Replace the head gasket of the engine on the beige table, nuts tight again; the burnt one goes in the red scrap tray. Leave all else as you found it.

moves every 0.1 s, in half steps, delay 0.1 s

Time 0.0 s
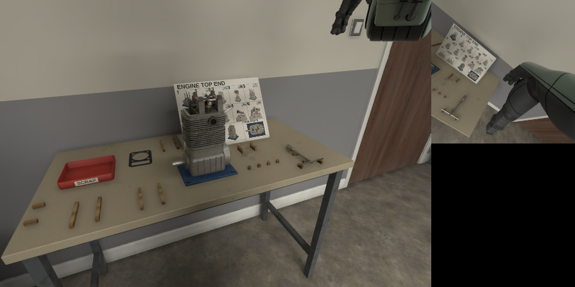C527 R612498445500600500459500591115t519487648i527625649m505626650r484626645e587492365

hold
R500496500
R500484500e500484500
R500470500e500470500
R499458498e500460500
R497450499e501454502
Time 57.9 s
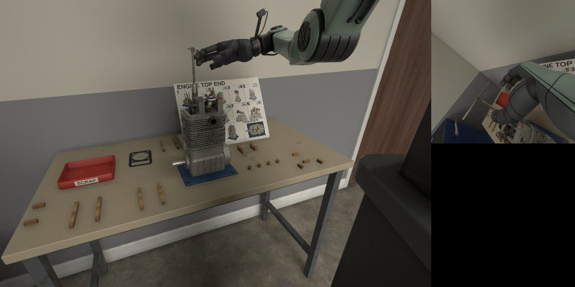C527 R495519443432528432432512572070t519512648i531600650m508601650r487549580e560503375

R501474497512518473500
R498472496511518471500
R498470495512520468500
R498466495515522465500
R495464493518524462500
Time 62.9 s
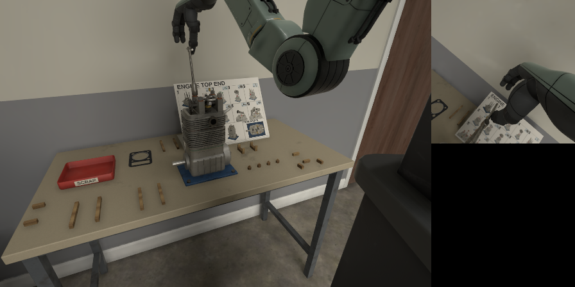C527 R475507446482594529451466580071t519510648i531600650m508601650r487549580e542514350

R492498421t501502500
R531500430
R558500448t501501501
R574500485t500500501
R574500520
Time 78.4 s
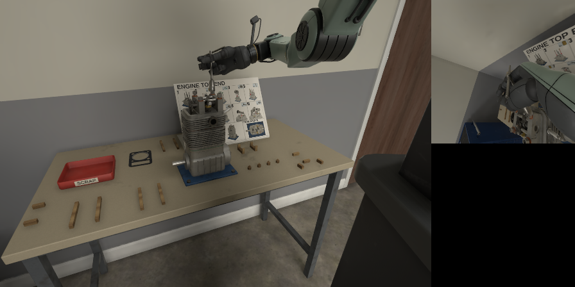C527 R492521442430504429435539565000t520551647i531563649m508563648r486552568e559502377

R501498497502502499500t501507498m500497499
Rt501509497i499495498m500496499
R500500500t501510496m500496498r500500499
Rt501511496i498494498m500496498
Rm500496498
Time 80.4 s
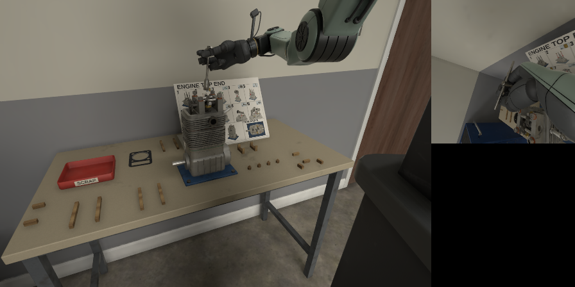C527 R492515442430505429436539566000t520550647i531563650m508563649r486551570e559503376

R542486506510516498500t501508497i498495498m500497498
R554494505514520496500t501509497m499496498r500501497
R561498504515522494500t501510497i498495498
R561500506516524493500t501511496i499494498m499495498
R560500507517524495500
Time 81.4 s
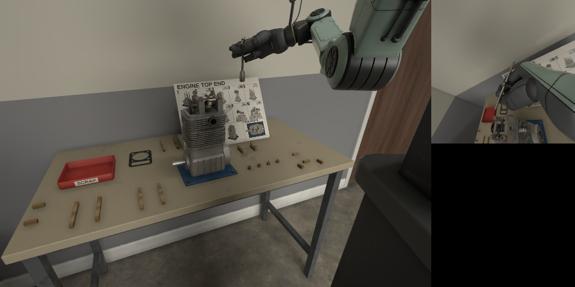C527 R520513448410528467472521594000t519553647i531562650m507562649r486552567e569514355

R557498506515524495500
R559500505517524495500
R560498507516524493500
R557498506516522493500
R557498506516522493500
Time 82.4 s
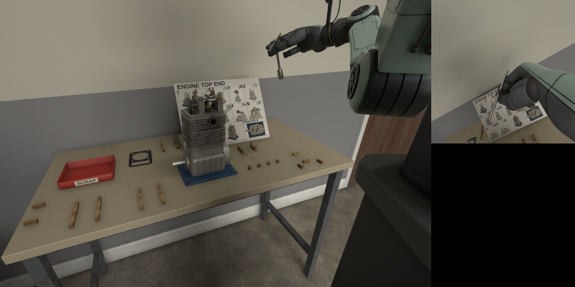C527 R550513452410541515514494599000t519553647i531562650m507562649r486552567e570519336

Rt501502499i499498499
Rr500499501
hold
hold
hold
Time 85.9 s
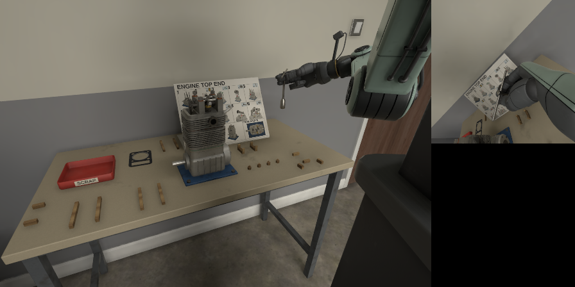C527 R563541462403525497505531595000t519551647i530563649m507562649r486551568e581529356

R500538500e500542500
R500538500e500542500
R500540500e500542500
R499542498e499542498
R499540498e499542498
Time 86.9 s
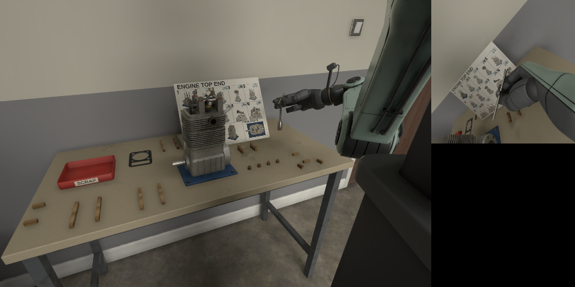C527 R563563462403525497505531595000t519551647i530563649m507562649r486551568e581552356

R500538500e500540500
R500538500e500540500
R500530500e500540500
R500520500e500534500
R500512500
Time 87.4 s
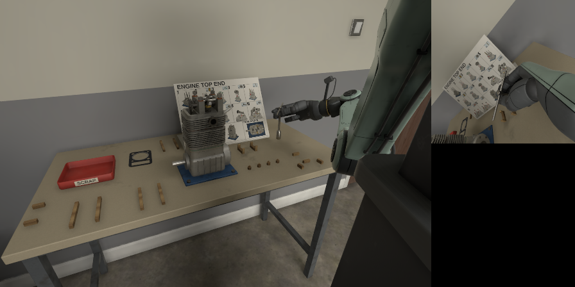C527 R563574462403525497505531595000t519551647i530563649m507562649r486551568e581563356

hold
hold
hold
hold
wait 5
R500506500496500502500
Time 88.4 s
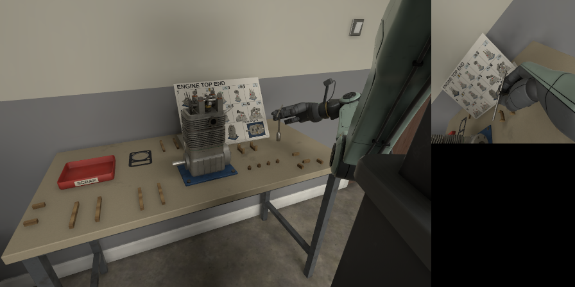C527 R563576462403525497505531595000t519551647i530563649m507562649r486551568e581565356

R499512498493500505500
R499520498492500508500
R501524497491500508500
R499524498492500508500
R500522500493500505500
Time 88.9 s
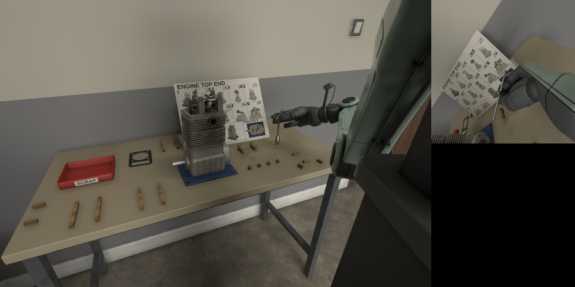C527 R563579462402520496504536593000t519551647i530563649m507562649r486551568e582565357

R500518500
R500514500
R500512500500502500500
R500512500
R499512498500500500500
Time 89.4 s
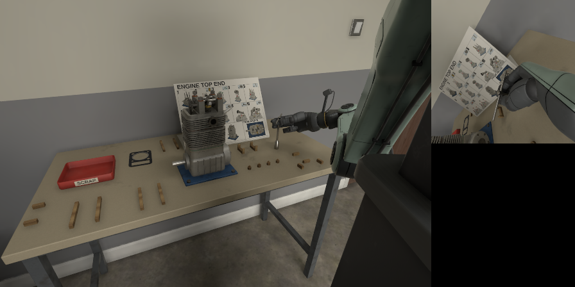C527 R563585462401516496503539592000t519551647i530563649m507562649r486551568e582565357

R499510498
R500508500t501505499i499497499
R500506500t501507498i499496499m500497499
R500504500t501508498
Rt501509497i499494498m500496498r500501499
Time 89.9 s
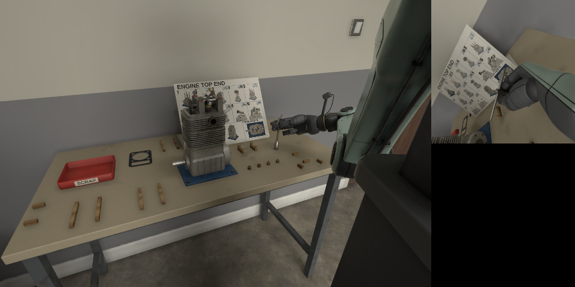C527 R563587462401516496503539592000t520552647i530563650m508562649r486551568e582565357

Rt501510496m500495497
Rt501508497m500496498r500501498
Rt501500500i500498499m500500501r500501498
Rt500499500i500499500m500501501r500499501
Rr500498504
Rr500498505
Rm500499499r500499504
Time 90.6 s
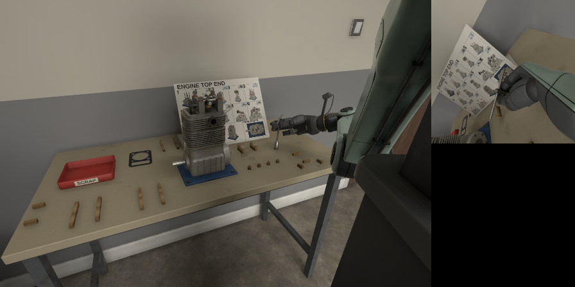C527 R563587462401516496503539592000t520551648i531563650m508563649r487551568e582565357

Ri499499499r500499503
hold
hold
R500502500505500502500
R500506500511502504500
R500508500516504506500
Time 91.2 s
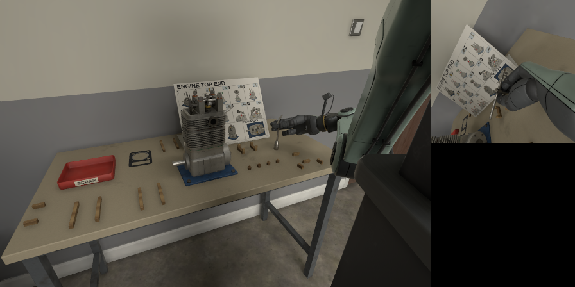C527 R563588462401516496502538592000t520550648i530563650m508562649r487550573e582565357

R499512498518504507500
R499512498521504508500
R500512500521504508500
R501512502521504508500
R500512500521504508500
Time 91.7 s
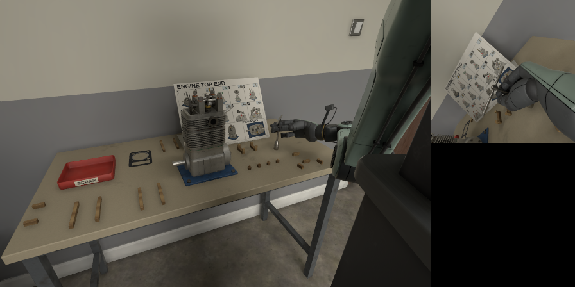C527 R563590462400509502504521598000t520550648i530563650m508562649r487550573e582566355

R500512500521504508500
R500512500518504507500
R500510500516504506500
R498508501513504505500
hold
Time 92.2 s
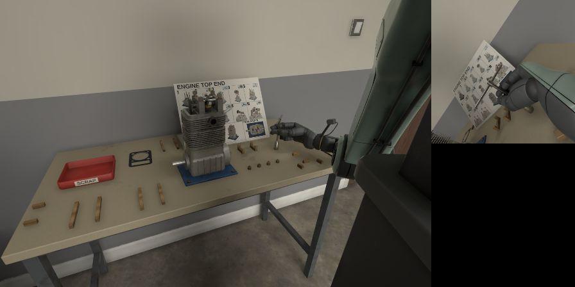C527 R563593462400501506506503600000t520550648i530563650m508562649r487550573e582565357

R500500500
hold
hold
Rt500500501i500499500m500501500r500500501
Rt500494501i500505501m500506501r500499503
Rt500488501i501512501m500512501r500499506
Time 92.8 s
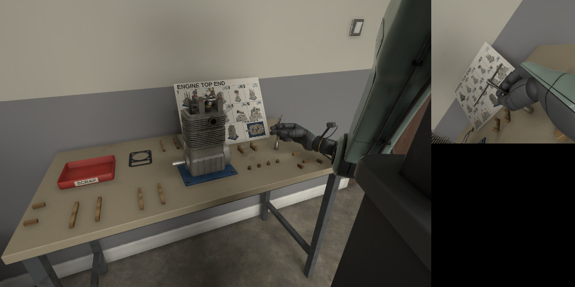C527 R563593462400500507507500600000t520550648i531563650m508563649r487550573e583565357

Rt500487501i500513501m500512501r500499506
Rt500491500i500508499
Ri500503499
hold
hold
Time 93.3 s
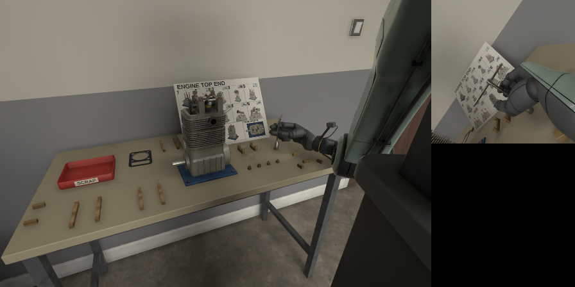C527 R563593462400500507507500600020t519537649i531575650m508576650r487548580e583565357

R502500499
R506500499
R511500500
R516500502
R518498501500498500500
R518498501
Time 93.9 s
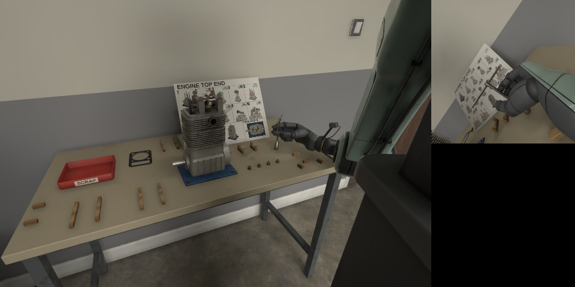C527 R565594462400500507507500600020t520537649i531576650m508576650r487548580e584564358

R516500502
R513500501
R509500500
hold
hold
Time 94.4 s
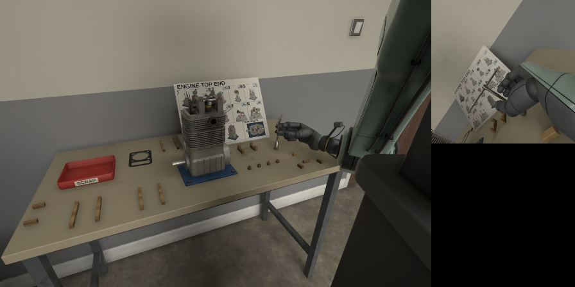C527 R569593462400500507507500600020t520537649i531576650m508576650r487548580e587562360

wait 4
Rt500504500i500497500m500496500
Rt500505500i500496500m500494500
R499500498t500505500i500496500
Rt500504500i500496500m500494499
Rt500504500i500496500m500494500
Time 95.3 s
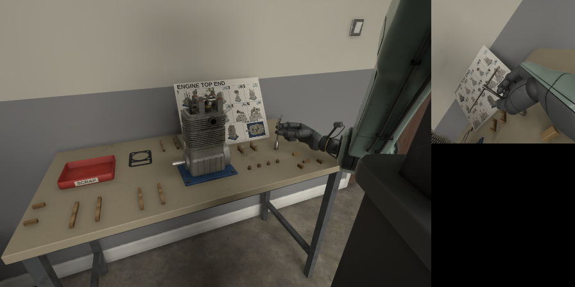C527 R569594462400500506506500600011t520541649i531572650m508571650r487548580e587562360

Rt500504500i500495500
Rt500499500i500495500m500501500
Ri500495500m500501499
Rt500502500i500499500m500498499
Rt500507498i499500499m500495499r500500499
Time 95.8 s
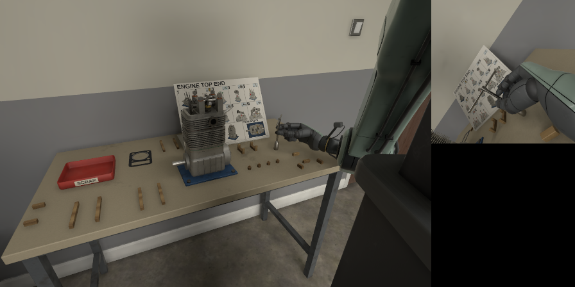C527 R569593462400500507507500600007t520542649i531566650m508568650r487548580e587562360

Rt501510498i499499499m500495499r500500496
hold
Rt501507498i499497499r500500496
Rt500506498m500496498r500500497
Rr500500497
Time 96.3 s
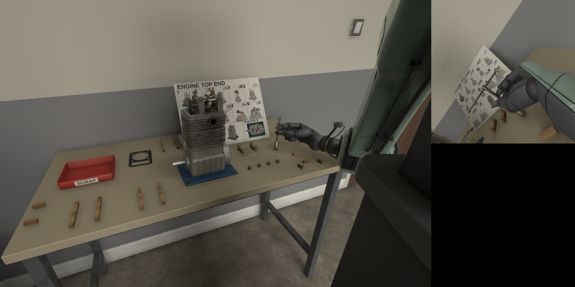C527 R569593462400500507507500600003t520544649i530567650m508567650r487548575e587562360

Ri500497499r500501497
hold
Rm499496498r500501497
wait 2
Rt500503499i500499500m500498499
Rt501500500i500501500m501500500r500500501
Rt500499500m500501500
Ri500501500m500501500
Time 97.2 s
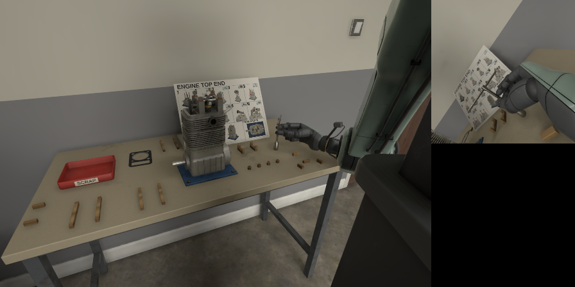C527 R569593462400500506506500600005t520543649i531567650m509567650r487550570e587562360

Rt500499500i500501500m500501500
Rt500499500i500502500m500502500
Rt500496500i500505500m500505500r500500501
Rm500505500r500499505
Rt500498500r500499506
Rr500499506
Rr500500504
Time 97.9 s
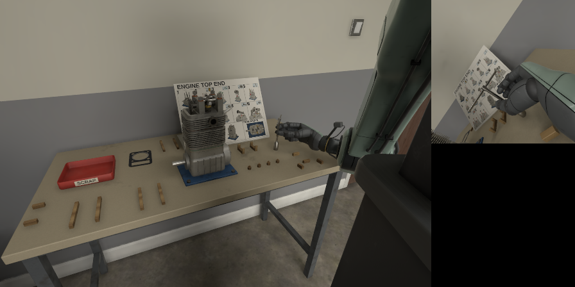C527 R569593462400500507507500600015t519539649i531572650m508572650r487549574e587562360

hold
Rr500500502
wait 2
Rt500505500i500497500m500496500
R498500501t500506500i500495500m500494500
Rt500506500i500495500m500494500
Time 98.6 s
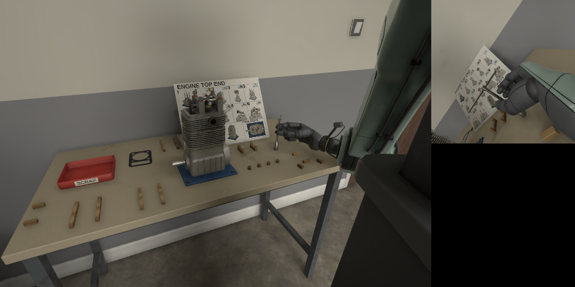C527 R569593462400500507507500600014t520539649i531572650m509572650r487548580e587562360

R498500501t500506500i500495500m500494500
Rt500501499i500495500m500498499
Rt500503499i499499500m499498499
Rt500507498i499498499m499497498r500500498
Rt501510497m499496498r500500496
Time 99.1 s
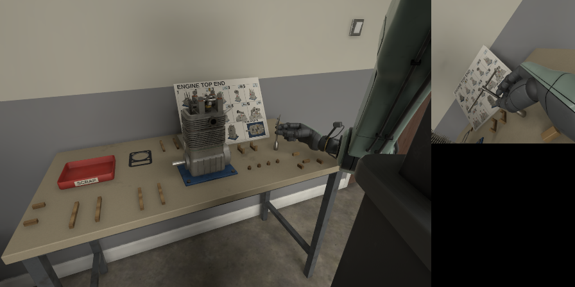C527 R569593462400500507507500600004t520543649i531566651m508567650r487548580e586562360

Ri500497499
Rr500500496
Rt500506499i499497499m500497499r500500498
Rt500502500i499499500m500499500r500500501
Rt500499500i500501500m500501500
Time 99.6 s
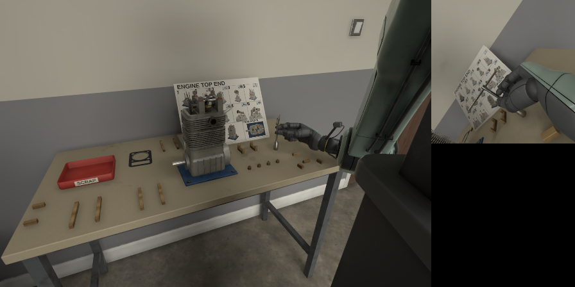C527 R569593462400500507507500600003t520545649i531567650m508567650r487548575e586562360

Ri500501500
Rt500499500i500501500m500501500
Rt500499500i500502500m500501500
Rt500497500i500504500m500503500
Rt500495500i500505500m500505500r500500501
Rt500496500r500500502
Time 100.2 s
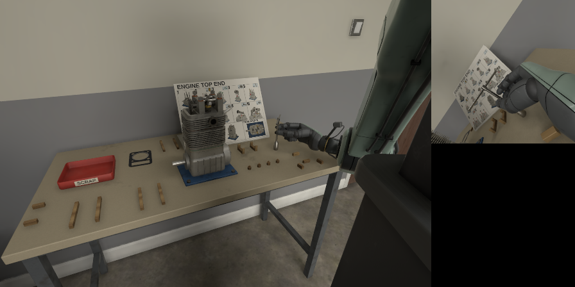C527 R569594462400500506506500600010t519542649i531571650m508570650r487548576e586562360

Rr500500503
hold
Rm500500499
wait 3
R498500501t500505499i500495499m500497500
R496500500t500507499i500493499m500496500
R496500500t500506500i500494500m500496501
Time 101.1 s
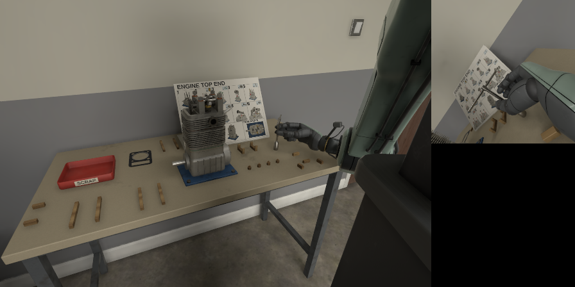C527 R569594462400500507507500600014t519539649i531573650m508572650r487548580e586562360

Rt500504500i500496500m500496500
Rt500498500i500501500m500495500
Rm500494500
Rt500504499i499497499m500499499
Rt501511498i499495499m500500499r500500498
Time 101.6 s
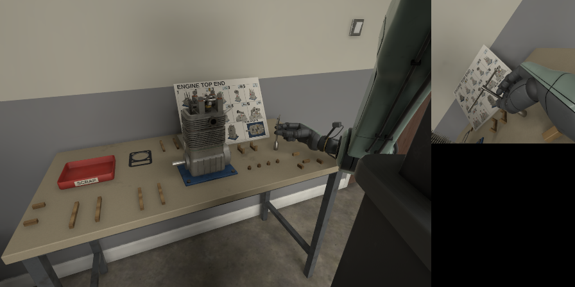C527 R568594462400500507507500600007t519541649i531569650m508566651r487548580e586563360

Rt501512497i499495499m500500498r500500496
Rt501508498m500498499
Rm500496498r500500496
Rt500506498i499495498r500500497
Rr500500497
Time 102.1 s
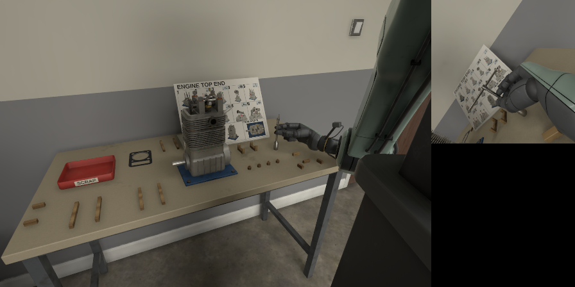C527 R568594462400500506506500600004t520545649i531567650m508568650r487548575e586563360

Rr500501497
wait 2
Rt500504499i500498499m500499499
Rt500500501i500500501m500499500r500499501
Rt500499500i500501500m500501500
hold
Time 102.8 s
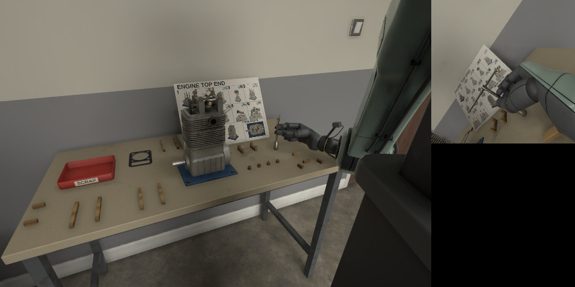C527 R568594462400500506506500600005t519544649i531567650m509567650r487549571e586563360

Rt500499499i500501499m500502500
Ri500502500
Rt500495500i500504500m500504500
Rt500496500i500504500m500504500
Rt500498500r500500504
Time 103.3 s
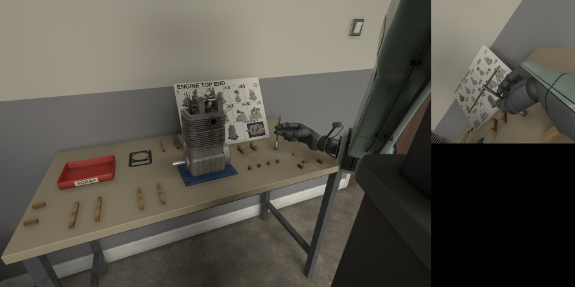C527 R568594462400500507507500600010t519541649i530570650m509570650r487548572e586563360

Rr500500506
Ri500501500r500500506
hold
Rr500500502
hold
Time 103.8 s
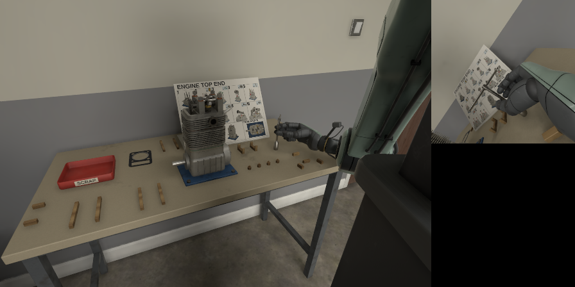C527 R568594462400500507507500600015t519539649i531573650m509573650r487548579e586563360

hold
hold
R497500499
R495500498
R497500497
hold
